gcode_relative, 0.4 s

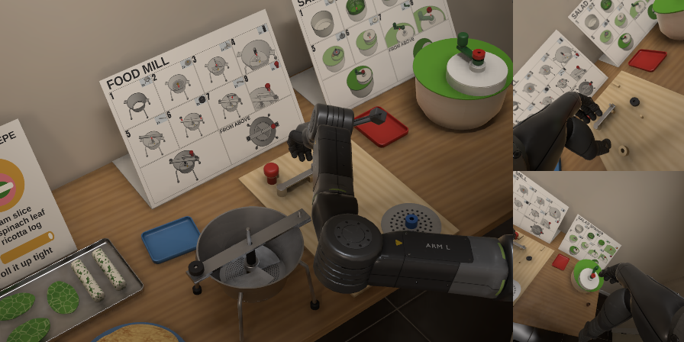R 436 -10 443, 0 0 -100, 100 0 0, 96, tips 15 -12 123, 21 106 124, 4 106 125, -13 107 122, -28 104 102. L 565 374 132, 0 0 -100, -99 12 0, 44, tips 15 -17 124, 21 -76 125, 4 -76 125, -12 -77 122, -28 -78 109. Base. Camera -566 945 1350, 67 -26 -70, -41 -91 -6

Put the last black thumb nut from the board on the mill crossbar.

T2 G91 G1 X36.5 Y-67.9 Z-42.3 A0.3 B0.3 C4.0 S44.3
